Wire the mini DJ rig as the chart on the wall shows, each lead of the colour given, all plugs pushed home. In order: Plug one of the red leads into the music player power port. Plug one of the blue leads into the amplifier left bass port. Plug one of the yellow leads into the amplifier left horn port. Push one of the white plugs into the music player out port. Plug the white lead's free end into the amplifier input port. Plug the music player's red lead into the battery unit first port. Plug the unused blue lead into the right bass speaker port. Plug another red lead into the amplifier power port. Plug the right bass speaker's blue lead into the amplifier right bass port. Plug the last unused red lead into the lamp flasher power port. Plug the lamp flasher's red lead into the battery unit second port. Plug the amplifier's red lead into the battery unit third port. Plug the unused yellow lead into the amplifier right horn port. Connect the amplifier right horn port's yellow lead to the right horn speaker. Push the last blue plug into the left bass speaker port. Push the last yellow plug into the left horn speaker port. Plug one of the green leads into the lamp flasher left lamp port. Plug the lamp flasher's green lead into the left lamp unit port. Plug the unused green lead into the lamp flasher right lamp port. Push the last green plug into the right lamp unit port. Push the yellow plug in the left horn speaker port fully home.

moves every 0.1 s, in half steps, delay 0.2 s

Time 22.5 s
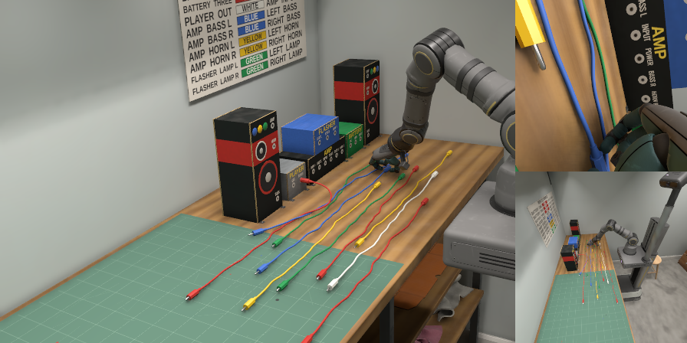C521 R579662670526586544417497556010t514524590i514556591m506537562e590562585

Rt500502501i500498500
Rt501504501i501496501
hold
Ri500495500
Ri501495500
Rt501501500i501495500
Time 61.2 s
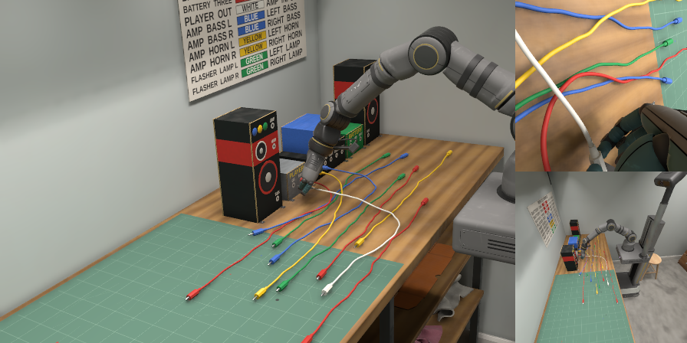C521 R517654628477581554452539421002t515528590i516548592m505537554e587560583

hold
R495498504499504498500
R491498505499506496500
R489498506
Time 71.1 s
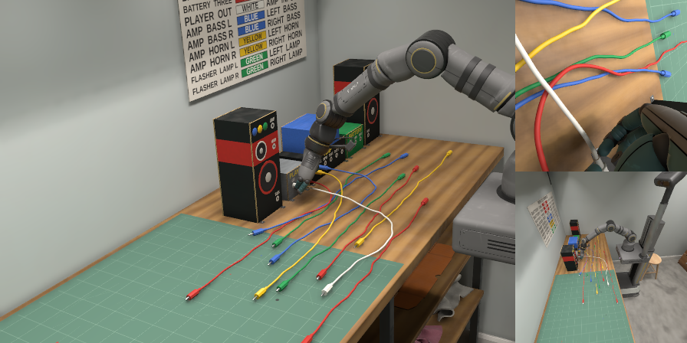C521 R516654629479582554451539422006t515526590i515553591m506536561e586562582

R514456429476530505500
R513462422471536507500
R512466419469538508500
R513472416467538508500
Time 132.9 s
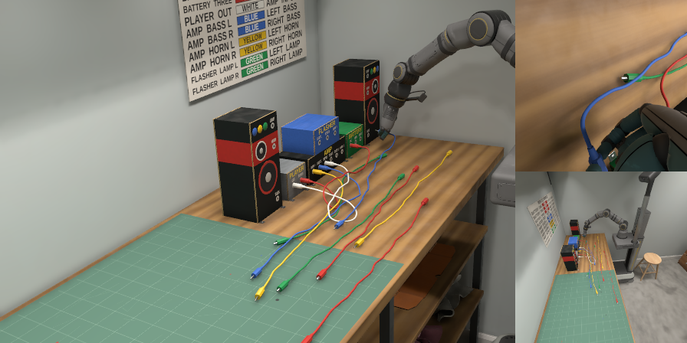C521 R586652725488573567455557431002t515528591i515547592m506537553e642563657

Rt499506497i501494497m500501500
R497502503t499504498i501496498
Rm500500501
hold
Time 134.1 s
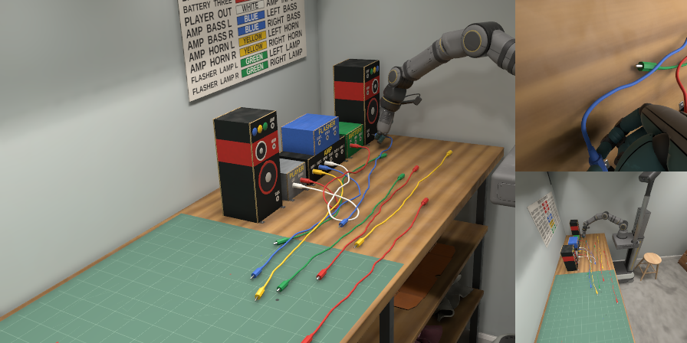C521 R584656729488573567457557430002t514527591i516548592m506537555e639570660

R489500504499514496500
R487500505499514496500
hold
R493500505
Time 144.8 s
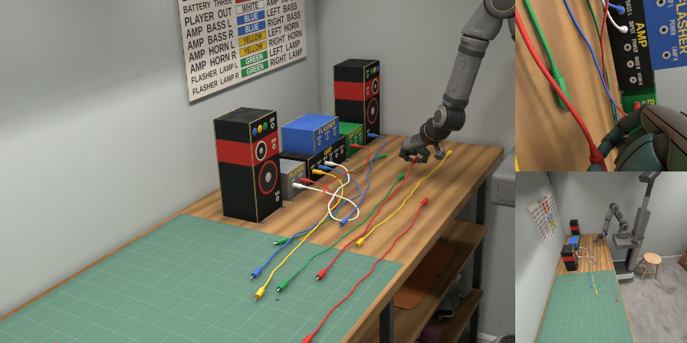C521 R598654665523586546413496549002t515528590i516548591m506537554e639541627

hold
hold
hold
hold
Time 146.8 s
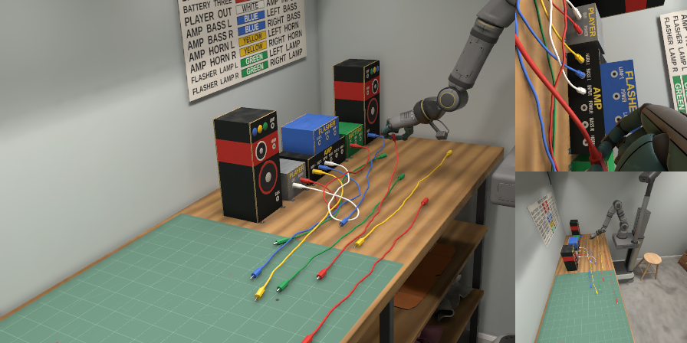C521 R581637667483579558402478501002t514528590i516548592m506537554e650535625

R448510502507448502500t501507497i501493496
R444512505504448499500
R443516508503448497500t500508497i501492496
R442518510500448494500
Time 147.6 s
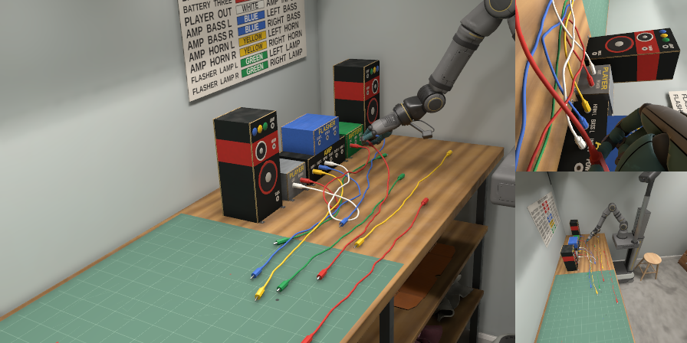C521 R563641667453577543417479448002t514528590i515548591m506537553e646544640

R450536520493450486500
R452540520490452484500
R454544521490456484500
R459544521490464484500
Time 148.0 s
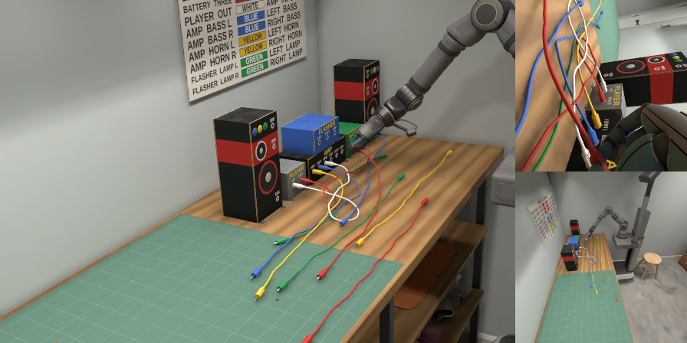C521 R554646670449582527433482428002t514528590i515548591m506537553e641553649

R466538519494476489500
R474530516
hold
R491508505t501506497i501493496m500501499
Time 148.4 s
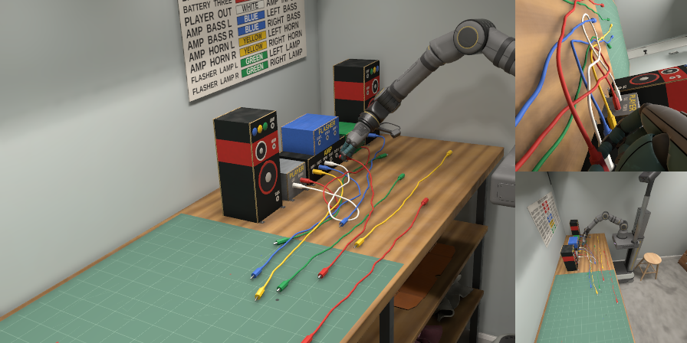C521 R547653672452587513447483417002t514528590i515548591m506537553e632567652

Rt501504499i501496498
Rt501503499m499500500
Rm500499501
Rm500499502
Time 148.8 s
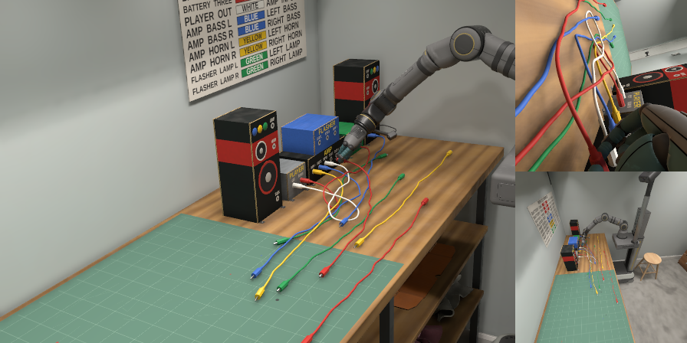C521 R546655673452587512448483417003t514528590i515548592m506538553e630571652

R499498503499502498500t501504498
R493496505495504493500
R489496506495506491500
R489498506m500500499
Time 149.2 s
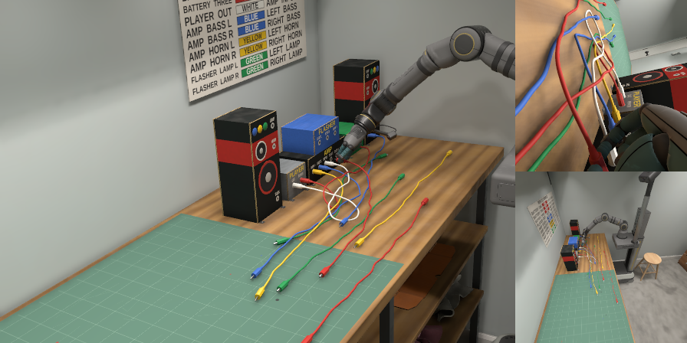C521 R546654673452587512447483417002t514528590i516548592m506537554e630571652

R491500503
R491500505
R491500505
R490498508
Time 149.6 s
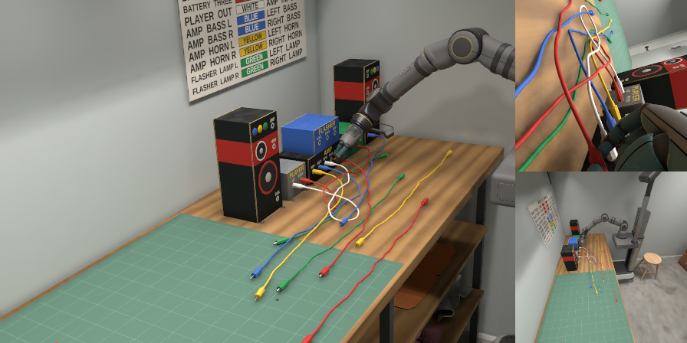C521 R544654674456589512445483418002t515528590i516548592m506537554e628572652

hold
hold
Rt500505498i501495497
Rt499506498i501494497
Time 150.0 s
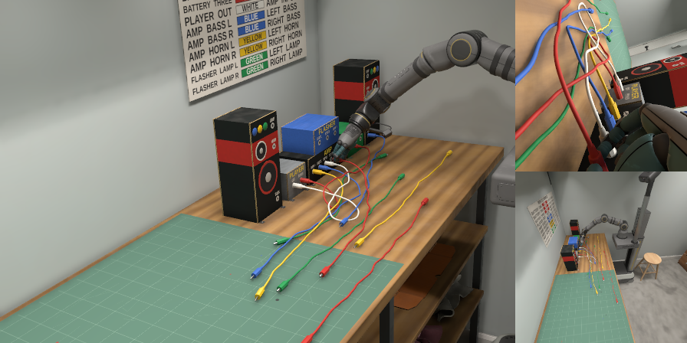C521 R543654675456589511445483418002t515528590i516548592m506537553e627574652

Rt499507497i501493496m500501499
Rt500508497i501492496
R497500503t500511495i501490494
R496502506t501515493i503486491
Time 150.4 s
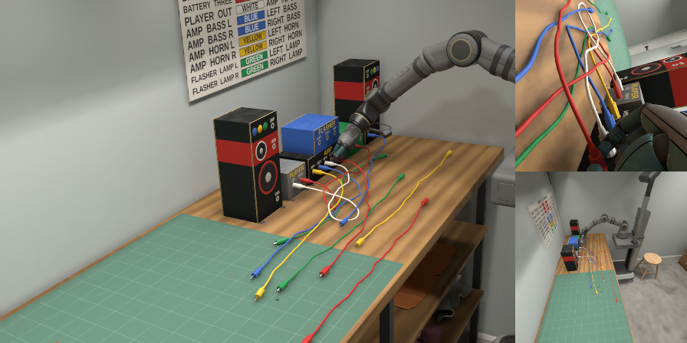C521 R543654675456589512445483418002t515528590i516548591m506538553e627574652

R493502509
R491502512t501515492
R490500512
R488500515
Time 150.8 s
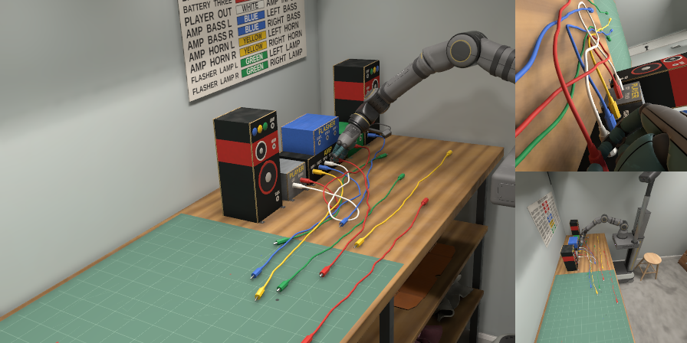C521 R543654675456589511445483418002t515528590i515548591m506538553e627574652

R488500515
R487500516
R487498516
hold
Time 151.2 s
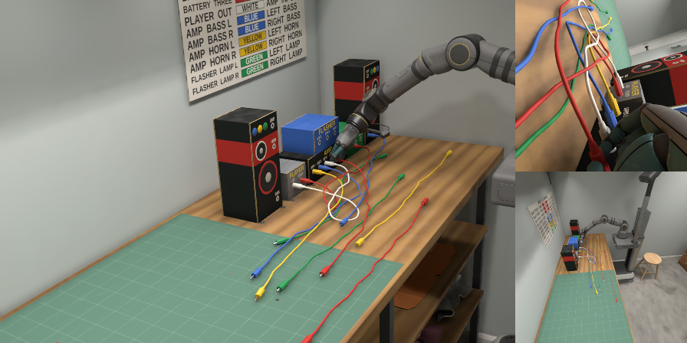C521 R541655676456589511445483418001t516529589i515548591m506538553e626576652

R491498510t499513494i503485490
hold
hold
R493498509
hold
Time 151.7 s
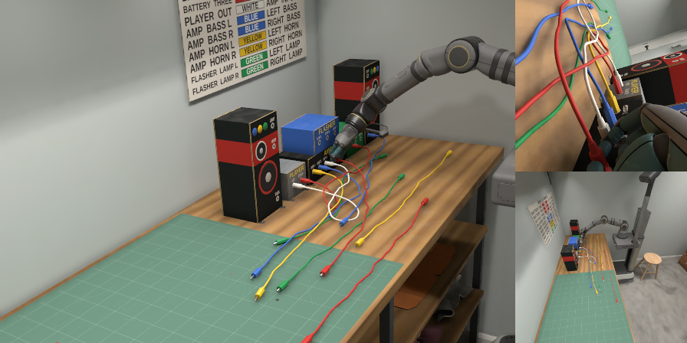C521 R541655677456589511445483418001t516529589i516548591m506538553e626578652

hold
R496498508t499510496i501488493
R499500504t499503499i500496498
R501500504t500499500i499500500
R503500501t500499500i499501500
R504492501t500498500i500502500
R512480498t500498500
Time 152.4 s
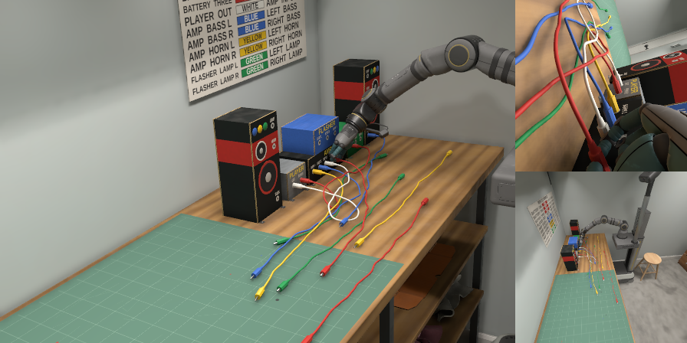C521 R541655677455589512445483418003t516528589i516549592m506538553e626577652

R519462489496504499500t500498500
R527450475492510501500t500498500i500501500
R527446458485520501500t499497500i499505500m500499504e538420488
R527448441479528501500t499498501m500498506
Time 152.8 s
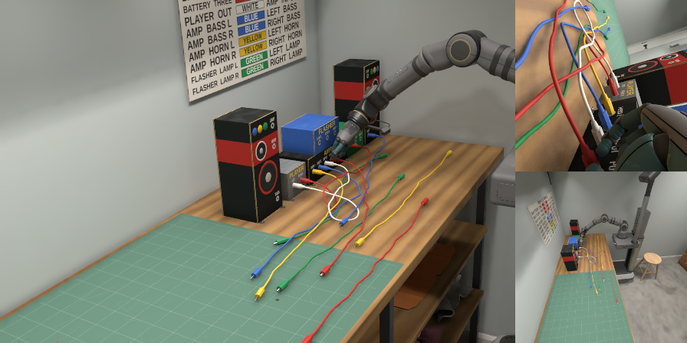C521 R542652676456589512444483419005t516526589i516551591m506538553e627574651

R523458430473534501500t499498501i499504500m500499507
R517466419468536501500i499501500m500500505
R512474415465536498500m500500504
R508480412463534497500i499500500
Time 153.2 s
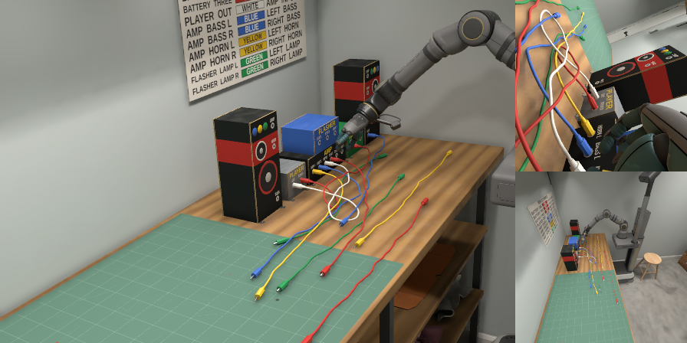C521 R546644667456589508432473431010t515524590i515556592m506536559e633561649

R505486413462532495500
R502492412460532495500
R500496413461530493500m500500501
R498498411461530491500
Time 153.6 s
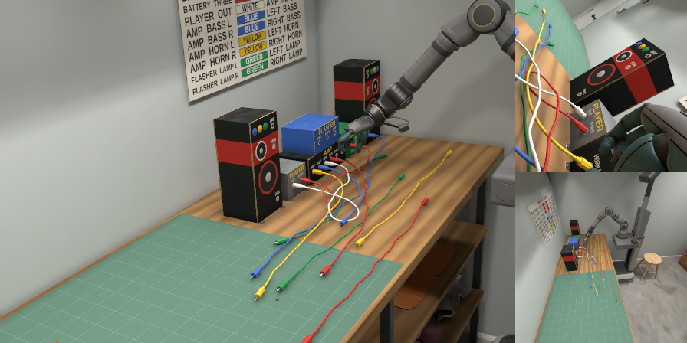C521 R548641653458591498421463452010t515523590i514556592m506536562e637553646

R496500412460528489500
R494502413461528487500
R492504414460528485500
R492506414462528482500
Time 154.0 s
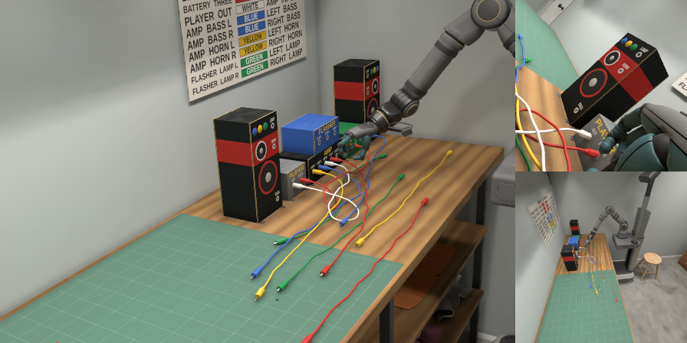C521 R547640638461591485413459475010t515523590i514556592m506536562e638550643

R491508412463528481500
R492510414465528479500
R490514414466530478500
R490518414468530477500
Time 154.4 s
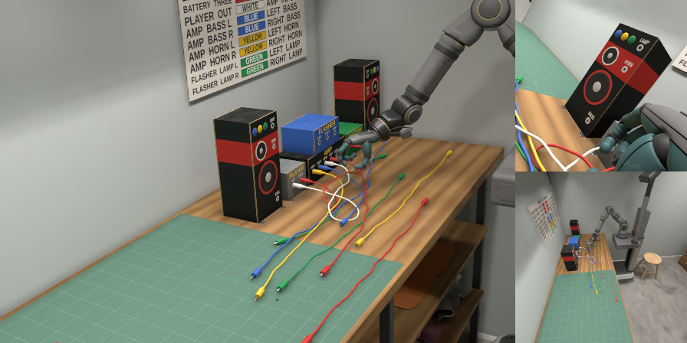C521 R546641624467590472407464497010t515523590i514556592m506536562e636549639

R488522415470532477500
R489526417472532476500
R488534421472534476500
R488540428475534477500
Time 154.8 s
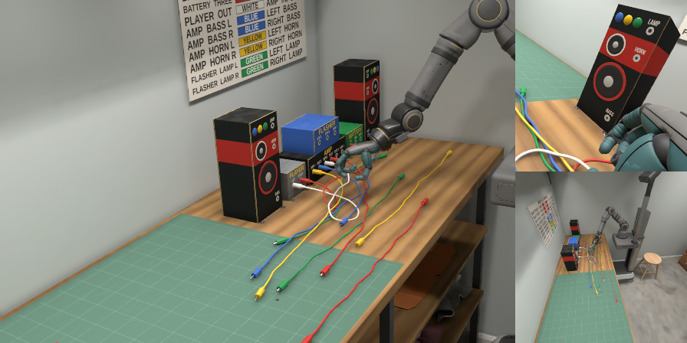C521 R544644610472588461404478518010t515523590i514556592m506536562e632549633

R488542443481532482500
R489538459484526487500
R494528477490518491500
hold
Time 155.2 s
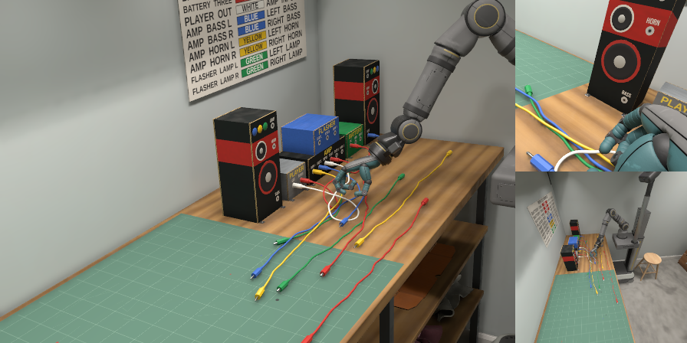C521 R542651598475585454407493537010t515523590i514556592m506536563e626551624

hold
hold
hold
R497506491500502500500
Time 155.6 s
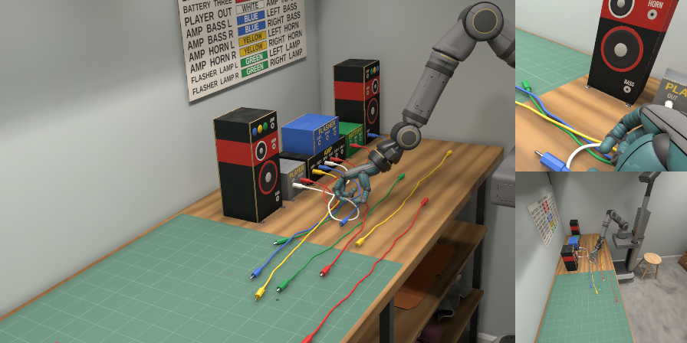C521 R542653596475585453410497543010t515523590i514556592m506536563e623553620

R493514481500506500500
R486526469500510500500
R483534464500514500500
R482538462500514500500
R484536468
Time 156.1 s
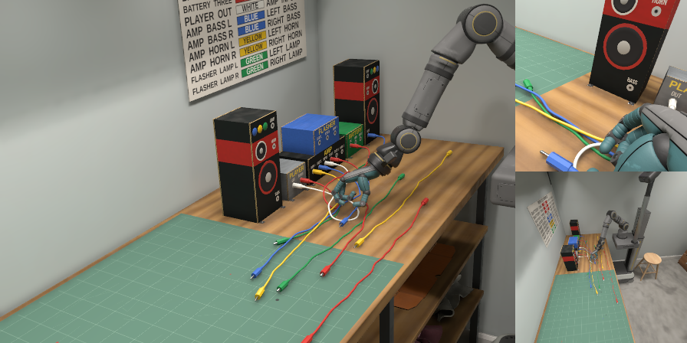C521 R541655594474585454411497545010t515523590i514556592m506536563e622554617

R487532477501506502500
R491524486
R495514493
hold
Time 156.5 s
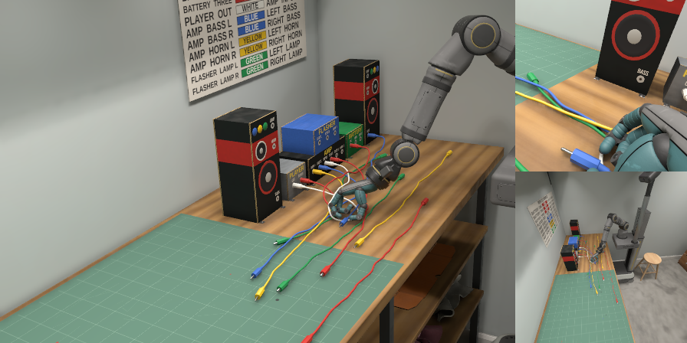C521 R538661588471585455413497550010t515523590i514556592m506536563e618559609

hold
R501508496499500498500t500503500i500499501
Rt500505500i500497501
hold
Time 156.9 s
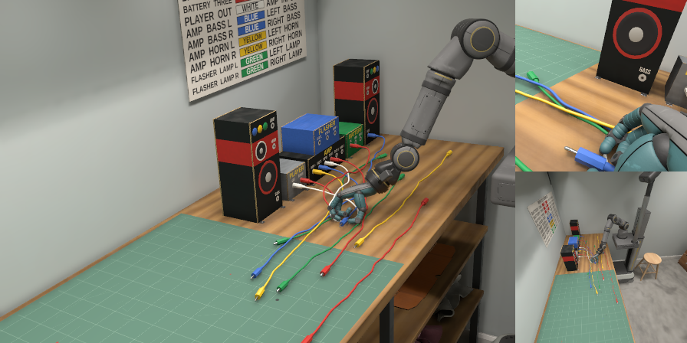C521 R537662588470584456414496551010t515523590i515555590m506536562e617560608

Ri500499501
Ri500502501
Rt499502500
Rt499499499i500500501
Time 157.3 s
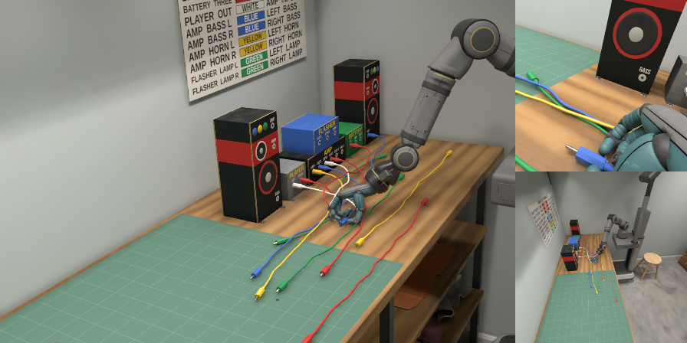C521 R537662588470584456414496551006t515526591i515553591m506536562e617560608

Rt499501498i500497500m500500499
Rt500504497i501494499m500500497
R501506497t500506497i501493498
Rm500500497
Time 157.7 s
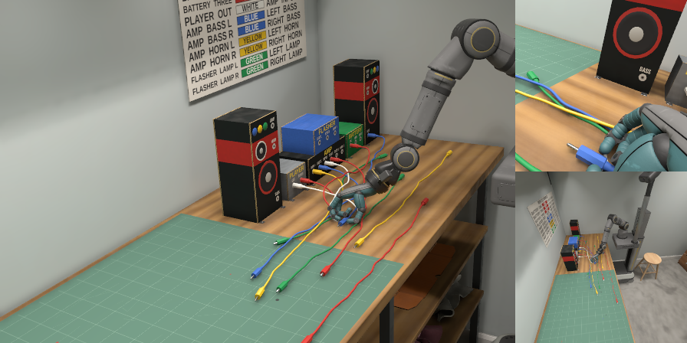C521 R537662587470585456414496551006t515527590i515554590m506536562e617560608

Rm500500497
Rt500505499i500495499
Rm500500497
Ri501495499
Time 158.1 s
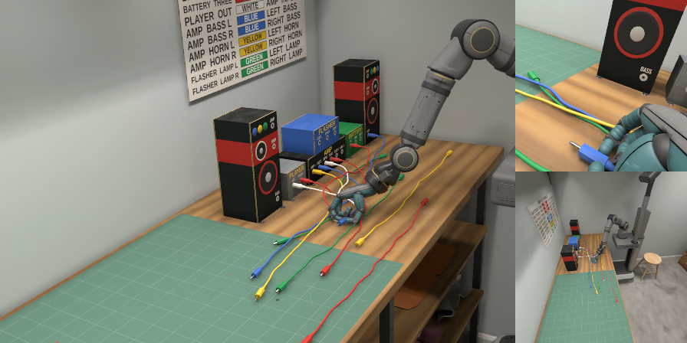C521 R537662587470585456414496551002t515529588i515551589m506536558e617560608

R502500499t500505498i501494499m500500497
R504494501
R504484501t500506498i501494498m500500498
R503470503m500501498
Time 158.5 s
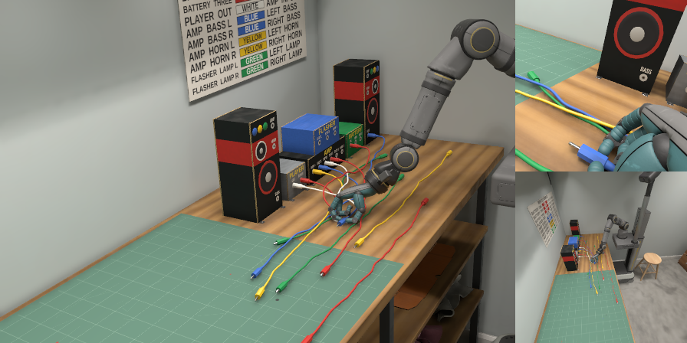C521 R537662587470585456414496551001t515530589i515550590m506536555e617560608

R503454508i501495498
R505444509t500503499i500497499
R505444509t500502499i500498499
R505450507t501502500m500500501
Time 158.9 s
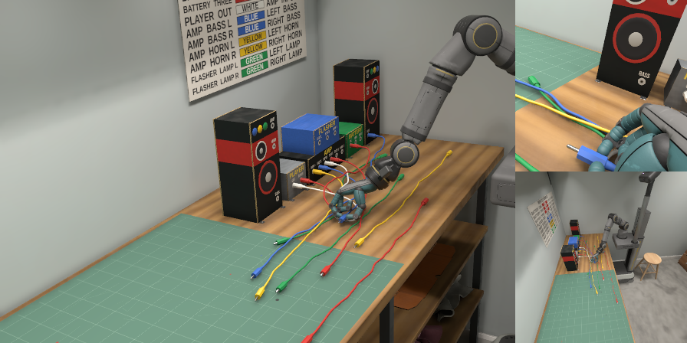C521 R537659587470585456414497551001t514530589i516550591m506537553e619557608

R502468506
R501482504i501497499m500500502
hold
hold
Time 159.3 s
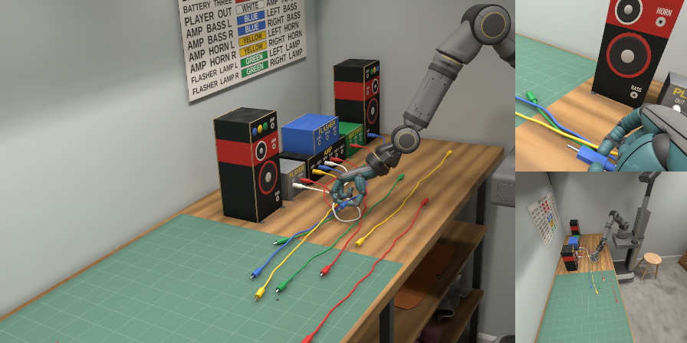C521 R538651588470585456414497551002t515529590i515550591m506537553e623552608

hold
R503482508500508500500
R505468515501518502500
R512454534501530504500
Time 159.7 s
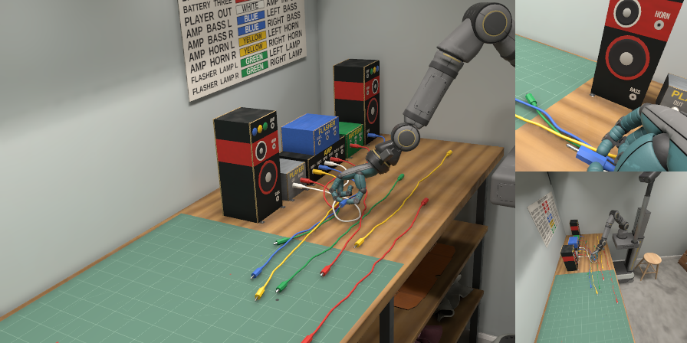C521 R538650589471585456414497551002t515529590i516550591m506537555e623551608

R519450553499538504500
R523454575498546505500t500504498i500496499
R528460588496548506500t500505497i500495498m500500499
R528470594494550506500t500506497
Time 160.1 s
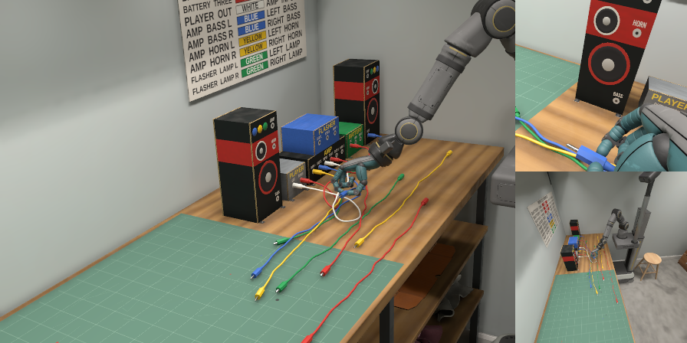C521 R539645593464584460421495561002t515529590i516550591m506537555e628547603

R529478598492550507500t501506497i501494497m500500498
R530486600488550507500t501507497
R531490602486550507500i501493496
R529494602483548506500t500506497i501494497
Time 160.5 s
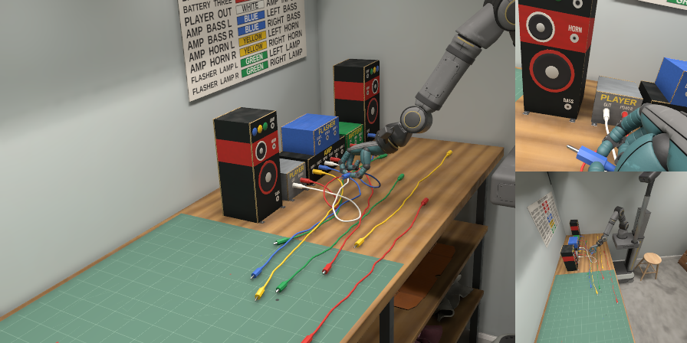C521 R543639607452582468440495580001t514530590i515550592m506537554e633543601

R528496600482548504500t500504498i501496498
R528498600480548503500t500503499i500497499m500500501
R528502600479546501500
R526506601477546500500
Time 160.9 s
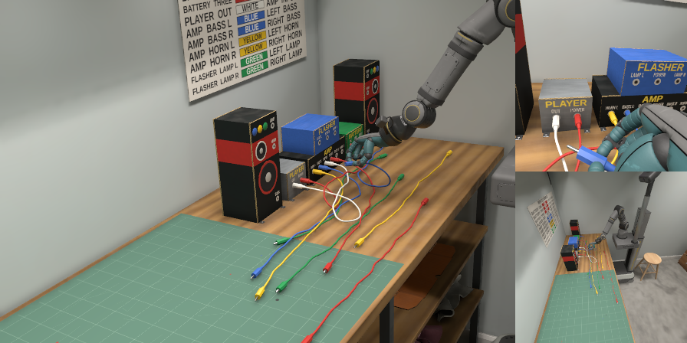C521 R547638623441577476464501593001t514530590i515550592m506537553e635542604

R526510601476544498500i501497498m500500501
R524514602474544499500
R524516602475544496500
R522518601475544496500
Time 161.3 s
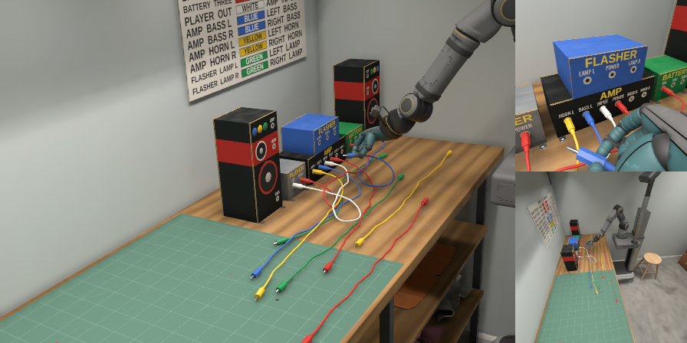C521 R551638639436574482488513598001t514530590i515550592m506537554e634541607

R519520599475544494500t500504498i500496498
R515526599475544494500
R514532597473544495500m500500499
R508538593473544495500t501504498i501495498
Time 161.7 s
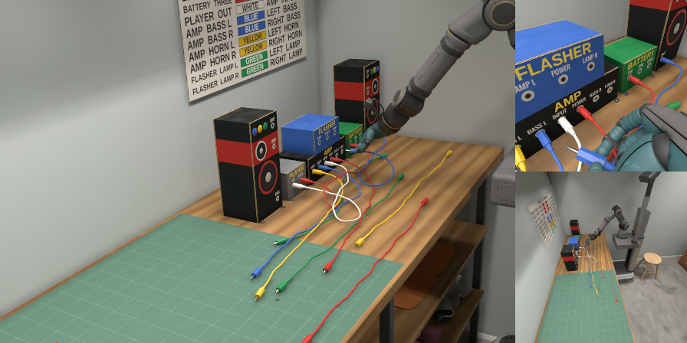C521 R555641655434574488512527596001t514530590i515550592m506537554e631544609

R502544589474542493500
R492546577478538493500
R485546565483530495500t501505498
R483540547490520497500t500506498i501494497
